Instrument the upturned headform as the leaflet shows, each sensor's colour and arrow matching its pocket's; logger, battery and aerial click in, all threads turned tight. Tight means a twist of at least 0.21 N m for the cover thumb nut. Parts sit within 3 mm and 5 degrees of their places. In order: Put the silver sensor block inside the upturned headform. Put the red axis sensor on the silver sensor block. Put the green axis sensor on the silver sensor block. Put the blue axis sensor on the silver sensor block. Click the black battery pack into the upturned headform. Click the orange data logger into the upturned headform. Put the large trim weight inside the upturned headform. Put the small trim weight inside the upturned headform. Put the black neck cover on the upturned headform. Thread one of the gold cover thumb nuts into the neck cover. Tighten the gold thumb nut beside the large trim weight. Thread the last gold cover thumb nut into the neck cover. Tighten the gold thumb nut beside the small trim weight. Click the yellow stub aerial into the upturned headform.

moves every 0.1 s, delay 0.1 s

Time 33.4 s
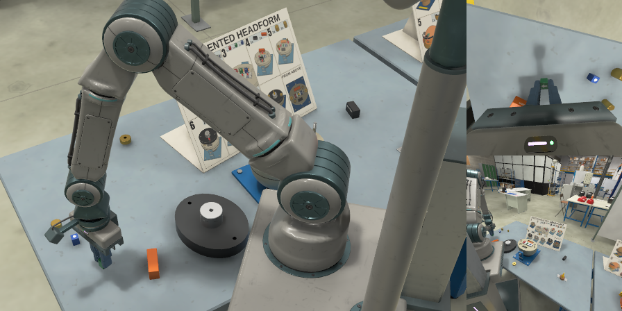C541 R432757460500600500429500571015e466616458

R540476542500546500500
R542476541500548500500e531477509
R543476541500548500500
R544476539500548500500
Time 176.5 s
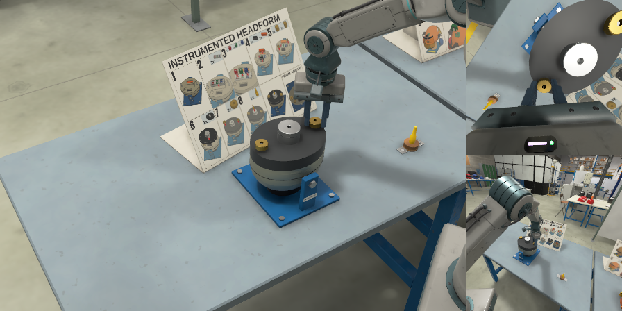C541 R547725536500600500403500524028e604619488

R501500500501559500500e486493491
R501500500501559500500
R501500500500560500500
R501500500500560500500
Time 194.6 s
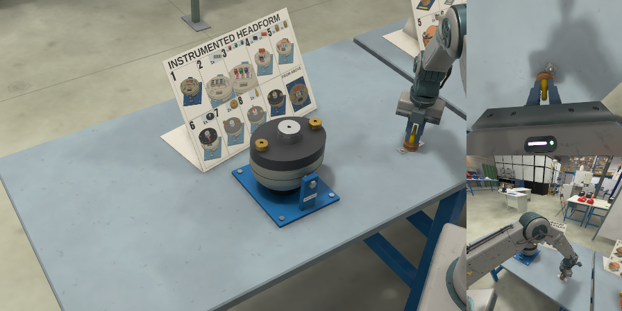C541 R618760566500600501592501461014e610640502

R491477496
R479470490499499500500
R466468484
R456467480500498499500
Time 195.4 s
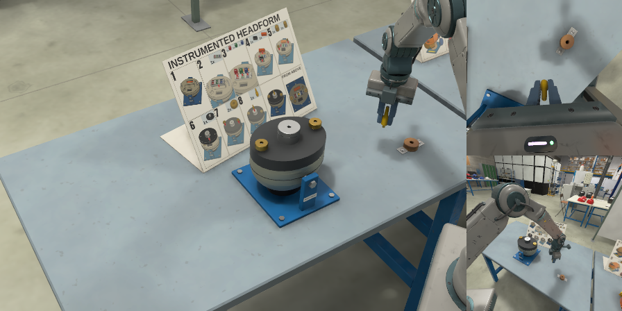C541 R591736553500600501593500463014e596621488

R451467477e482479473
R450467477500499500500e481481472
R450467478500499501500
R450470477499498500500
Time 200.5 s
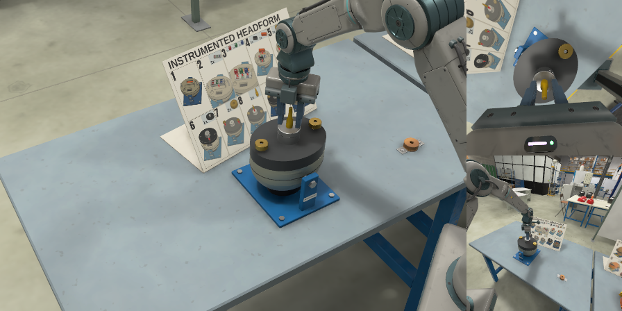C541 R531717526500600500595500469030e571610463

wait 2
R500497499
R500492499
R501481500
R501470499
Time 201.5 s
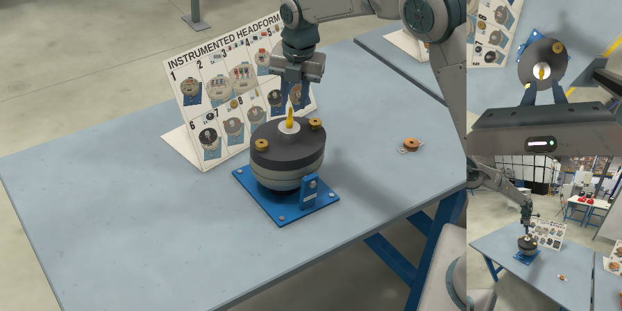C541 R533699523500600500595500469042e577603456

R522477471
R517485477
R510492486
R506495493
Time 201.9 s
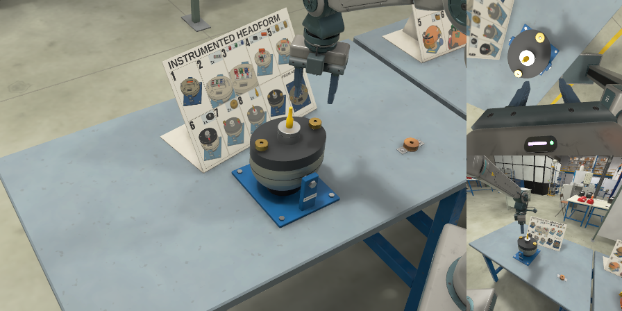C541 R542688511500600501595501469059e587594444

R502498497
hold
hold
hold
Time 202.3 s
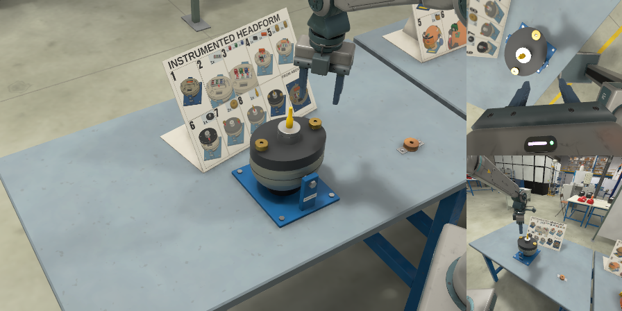C541 R543687509500600501595500469059e589593443

hold
hold
hold
hold
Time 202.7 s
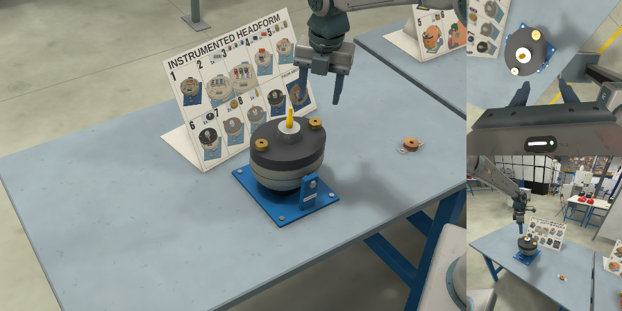C541 R543687509500600500595500469059e589593443

hold
hold
hold
hold
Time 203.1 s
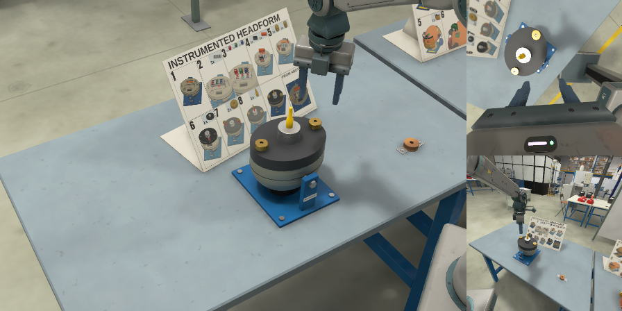C541 R543687509500600500595500469059e589593443

done
